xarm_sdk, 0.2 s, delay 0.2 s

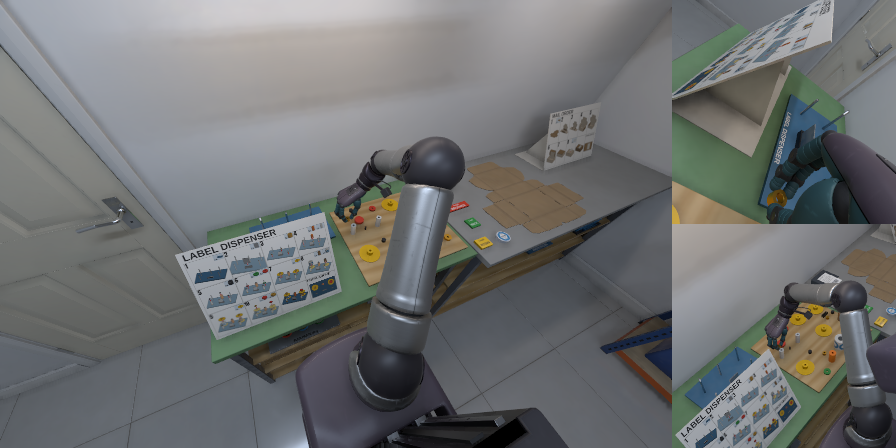R 537 -136 150, 0 0 -100, 8 100 0, 10, tips 15 35 124, 23 60 125, 6 60 125, -10 43 56, -22 42 51. Base. Camera 15 123 764, 62 -25 -75, -37 -93 0
arm.set_servo_cartesian([537.5, -136.3, 149.8, -179.8, 0.2, 175.3])
arm.set_gripper_position(90)
arm.move_thumb(15.4, 34.7, 123.7)
arm.move_index(23.4, 59.6, 125.5)
arm.move_middle(5.6, 60.2, 125.0)
arm.move_ring(-10.1, 43.1, 55.5)
arm.move_little(-21.8, 41.8, 50.5)
base.move(0.0, 0.0, 0.0)

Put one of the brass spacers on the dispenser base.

arm.set_servo_cartesian([555.8, -55.5, 158.4, -179.9, -0.3, 195.0])
arm.set_gripper_position(0)
arm.move_thumb(16.2, 44.3, 120.6)
arm.move_index(22.5, 54.9, 124.2)
arm.move_middle(5.5, 54.8, 123.0)
arm.move_ring(-10.2, 43.4, 55.3)
arm.move_little(-21.4, 41.7, 50.5)
